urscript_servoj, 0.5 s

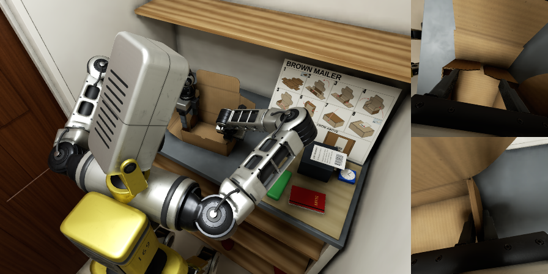R joints 109 24 -126 103 -109 55 89, 515 -102 36, 45 -1 -89, -3 -100 -1, 14. L joints 113 17 -125 79 -61 70 137, 506 100 83, -1 1 -100, 100 -4 -1, 80. Torso joints 378. Base. Camera -193 -334 838, 60 32 -73, 41 -91 -5
servoj([1.9043, 0.4213, -2.2000, 1.7946, -1.8982, 0.9536, 1.5537]) # right
rq_move(222) # right
servoj([1.9706, 0.3017, -2.1799, 1.3837, -1.0692, 1.2200, 2.3942]) # left
rq_move(70) # left
set_torso([0.378])
set_base([0.000, 0.000, 0.0000])

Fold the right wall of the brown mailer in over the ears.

servoj([1.9063, 0.4296, -2.2017, 1.7954, -1.9007, 0.9543, 1.5497]) # right
rq_move(245) # right
servoj([1.9451, 0.2984, -2.1882, 1.3778, -1.0722, 1.2050, 2.3893]) # left
rq_move(68) # left
set_base([0.000, 0.000, -0.0002])
